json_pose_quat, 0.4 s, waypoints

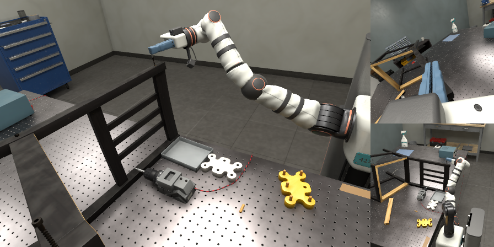R 250 -705 380, 88 -48 -8, -48 -86 -15, 3. Camera 876 -182 627, -68 -47 -56, -51 86 -10
{"arm": {"position": [0.250, -0.705, 0.380], "rotation": [0.117, 0.696, -0.233, 0.669], "gripper": 0.003}}

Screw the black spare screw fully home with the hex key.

{"arm": {"position": [0.253, -0.704, 0.377], "rotation": [0.244, 0.669, -0.370, 0.597], "gripper": 0.000}}
